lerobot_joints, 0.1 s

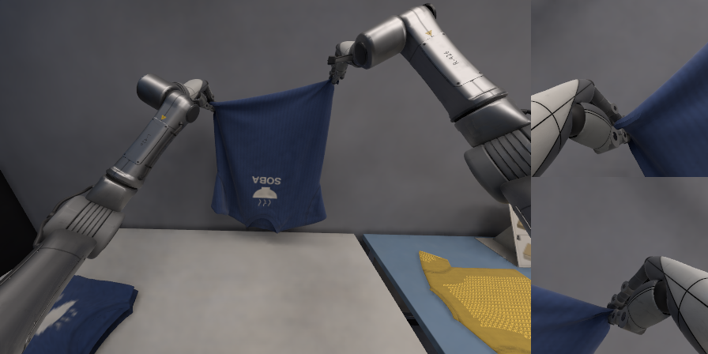R joints 100 51 -37 58 -140 54 -153, 865 -238 762, 80 -2 -60, 60 -2 80, 0, tips 17 39 135, 26 52 135, 7 57 138, -11 51 131. L joints 79 38 -22 78 31 -52 28, 882 198 665, 78 -20 -60, -58 15 -80, 0, tips 18 -44 134, 26 -55 136, 6 -53 136, -11 -51 131. Torso joints 745. Base. Head 0 22. Camera 151 0 682, 93 0 -38, 0 -100 0
{"right_j1.pos": 100.2, "right_j2.pos": 50.9, "right_j3.pos": -36.8, "right_j4.pos": 57.6, "right_j5.pos": -139.5, "right_j6.pos": 53.9, "right_j7.pos": -152.8, "right_grip.pos": 0, "right_thumb_x.pos": 16.5, "right_thumb_y.pos": 38.7, "right_thumb_z.pos": 135.0, "right_index_x.pos": 25.6, "right_index_y.pos": 51.7, "right_index_z.pos": 135.0, "right_middle_x.pos": 6.6, "right_middle_y.pos": 56.6, "right_middle_z.pos": 137.9, "right_ring_x.pos": -11.3, "right_ring_y.pos": 51.5, "right_ring_z.pos": 131.3, "left_j1.pos": 78.9, "left_j2.pos": 38.0, "left_j3.pos": -22.5, "left_j4.pos": 77.9, "left_j5.pos": 31.1, "left_j6.pos": -52.3, "left_j7.pos": 27.6, "left_grip.pos": 0, "left_thumb_x.pos": 17.5, "left_thumb_y.pos": -44.5, "left_thumb_z.pos": 134.2, "left_index_x.pos": 26.4, "left_index_y.pos": -55.3, "left_index_z.pos": 136.1, "left_middle_x.pos": 6.0, "left_middle_y.pos": -52.7, "left_middle_z.pos": 136.0, "left_ring_x.pos": -11.1, "left_ring_y.pos": -51.0, "left_ring_z.pos": 131.4, "t1.pos": 745.5, "forward.pos": 0.0, "left.pos": 0.0, "turn_left.pos": 0.0, "pan.pos": 0.0, "tilt.pos": 21.9}

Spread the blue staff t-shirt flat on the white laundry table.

{"right_j1.pos": 101.1, "right_j2.pos": 50.0, "right_j3.pos": -40.1, "right_j4.pos": 54.1, "right_j5.pos": -140.5, "right_j6.pos": 49.7, "right_j7.pos": -150.9, "right_grip.pos": 0, "right_thumb_x.pos": 22.3, "right_thumb_y.pos": 81.4, "right_thumb_z.pos": 113.3, "right_index_x.pos": 17.9, "right_index_y.pos": 29.4, "right_index_z.pos": 123.5, "right_middle_x.pos": 5.3, "right_middle_y.pos": 39.0, "right_middle_z.pos": 128.6, "right_ring_x.pos": -11.3, "right_ring_y.pos": 51.5, "right_ring_z.pos": 131.3, "left_j1.pos": 79.3, "left_j2.pos": 36.4, "left_j3.pos": -22.8, "left_j4.pos": 73.2, "left_j5.pos": 30.1, "left_j6.pos": -47.5, "left_j7.pos": 26.4, "left_grip.pos": 0, "left_thumb_x.pos": 22.8, "left_thumb_y.pos": -83.0, "left_thumb_z.pos": 112.9, "left_index_x.pos": 18.5, "left_index_y.pos": -30.5, "left_index_z.pos": 123.5, "left_middle_x.pos": 5.5, "left_middle_y.pos": -38.9, "left_middle_z.pos": 128.3, "left_ring_x.pos": -11.1, "left_ring_y.pos": -51.0, "left_ring_z.pos": 131.4, "t1.pos": 746.1, "forward.pos": 0.2, "left.pos": 0.0, "turn_left.pos": 0.0, "pan.pos": 0.0, "tilt.pos": 22.0}
